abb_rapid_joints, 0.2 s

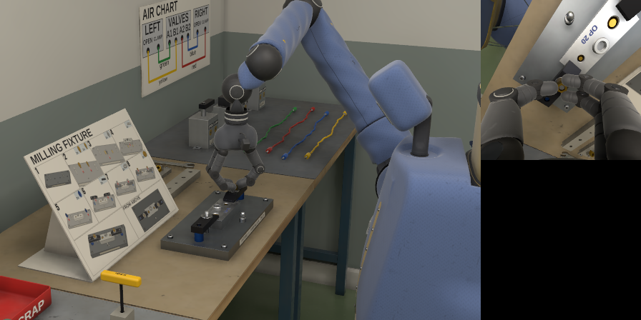R joints 141 25 -101 124 -71 44 164, 509 -10 72, 1 0 -100, 88 47 1, 4, tips 0 -16 159, 15 10 160, -15 11 160. Torso joints 306. Base. Camera 134 1724 766, 19 -92 -33, -98 -21 2
MoveAbsJ [141.5,25.1,-101.4,124.3,-71.4,43.8,164.0], vmax, fine, tool0;
g_MoveTo 4.2;
Set_thumb [0.0,-16.2,158.6];
Set_index [15.2,10.3,159.9];
Set_middle [-15.2,10.7,160.1];
Set_torso [306.3];
Set_base [0.0,0.0,0.0];

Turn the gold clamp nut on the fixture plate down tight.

MoveAbsJ [141.4,25.1,-101.4,124.3,-71.3,43.7,164.0], vmax, fine, tool0;
g_MoveTo 0.0;
Set_thumb [0.0,-14.2,157.6];
Set_index [15.2,9.2,158.9];
Set_middle [-15.2,9.7,159.1];
